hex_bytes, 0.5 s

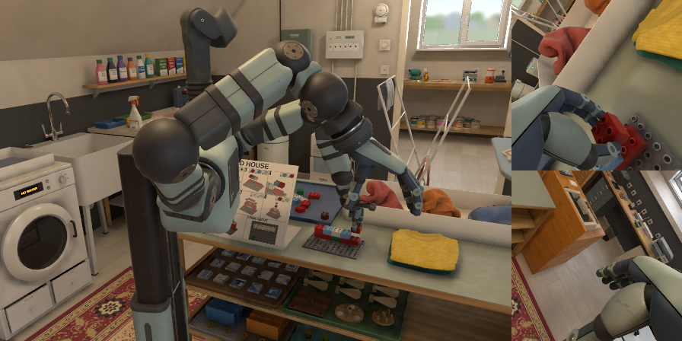R 196 260 598, 0 100 0, 99 0 -12, 81, tips 13 -10 103, 18 89 104, 3 90 105, -11 90 102. L 335 628 1260, 1 100 0, -47 1 -88, 26, tips 13 -19 104, 19 -58 105, 5 -58 105, -8 -35 47. Base. Camera 701, -1 31 95, 100 2 0

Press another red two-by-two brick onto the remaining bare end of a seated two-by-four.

8008008008008008000008008008008008008008008008008008008007F47EB802800800800DA4800800800800800800800800800800800800800800800
